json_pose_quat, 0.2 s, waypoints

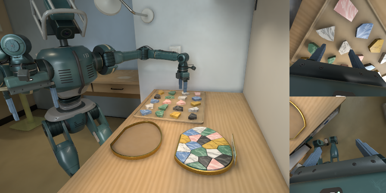R 343 -252 229, 0 0 -100, 0 -100 0, 110. L 347 602 67, 0 -1 -100, 81 -58 0, 74. Base. Camera 980 -355 444, -68 64 -35, 70 71 -7
{"right": {"position": [0.343, -0.252, 0.229], "rotation": [0.001, -1.000, 0.000, 0.000], "gripper": 0.110}, "left": {"position": [0.347, 0.602, 0.067], "rotation": [0.004, 0.890, 0.456, -0.005], "gripper": 0.074}, "base": [0.000, 0.000, 0.000]}

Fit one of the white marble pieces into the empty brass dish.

{"right": {"position": [0.341, -0.254, 0.229], "rotation": [0.000, -1.000, 0.000, 0.000]}, "left": {"position": [0.330, 0.639, 0.057], "rotation": [0.002, 0.873, 0.487, -0.001]}}
